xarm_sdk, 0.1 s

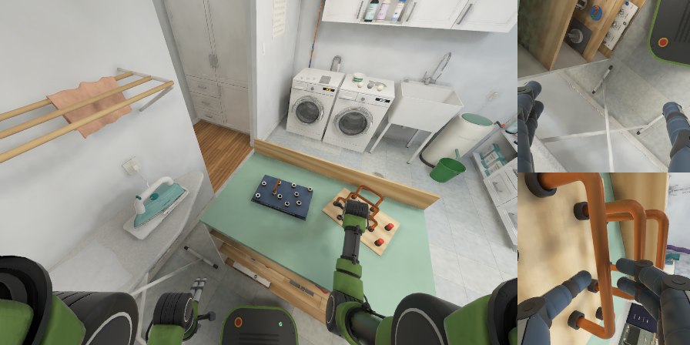R 580 -477 945, 59 -63 -50, 34 -37 86, 26, tips 0 -22 145, 12 21 146, -12 21 146. L 181 224 912, 44 3 -90, -90 -5 -44, 126, tips 0 75 145, 12 -74 147, -12 -74 147. Base. Camera 111 2 1711, 68 2 -73, 4 -100 0
right.set_servo_cartesian([580.5, -476.8, 944.9, 120.1, 0.0, 43.3])
right.set_gripper_position(178)
right.move_thumb(0.0, -22.1, 145.5)
right.move_index(11.5, 21.5, 146.4)
right.move_middle(-11.5, 21.4, 146.4)
left.set_servo_cartesian([181.3, 224.3, 912.5, -153.8, 0.1, -86.8])
left.set_gripper_position(850)
left.move_thumb(0.0, 75.2, 145.4)
left.move_index(11.5, -74.1, 146.5)
left.move_middle(-11.5, -74.1, 146.5)
base.move(0.0, 0.0, 0.0)

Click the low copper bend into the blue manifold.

right.set_servo_cartesian([580.7, -476.8, 944.9, 120.1, -0.1, 43.3])
right.set_gripper_position(147)
right.move_thumb(0.0, -18.1, 145.5)
right.move_index(11.5, 17.4, 146.3)
right.move_middle(-11.5, 17.4, 146.4)
left.set_servo_cartesian([181.0, 224.5, 912.4, -153.8, 0.1, -86.8])
base.move(0.0, 0.1, 0.0)
